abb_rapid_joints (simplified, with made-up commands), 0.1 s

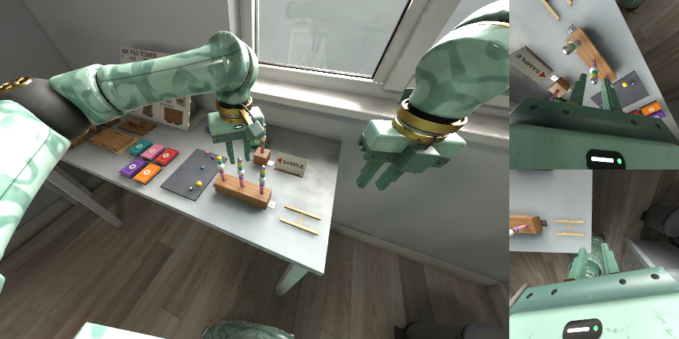R joints 136 47 -108 121 -100 102 -142, 440 -188 212, 0 1 -100, 0 -100 -1, 26. L joints 107 27 -83 100 135 -121 -43, 512 94 172, 1 0 -100, -39 92 -1, 28. Torso joints 204. Base. Camera 206 11 475, 66 9 -74, 14 -99 0
T_ROB_R: MoveAbsJ [136.4,46.6,-107.8,120.7,-99.8,101.6,-141.8], v10, fine, tool0;
T_ROB_R: g_MoveTo 26.5;
T_ROB_L: MoveAbsJ [107.4,27.3,-82.8,100.2,135.0,-120.7,-42.6], v10, fine, tool0;
T_ROB_L: g_MoveTo 28.3;
Set_torso [204.5];
Set_base [0.0,0.0,0.0];

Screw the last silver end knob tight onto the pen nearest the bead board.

T_ROB_L: MoveAbsJ [111.7,28.8,-84.5,101.2,138.5,-120.0,-35.5], v200, fine, tool0;
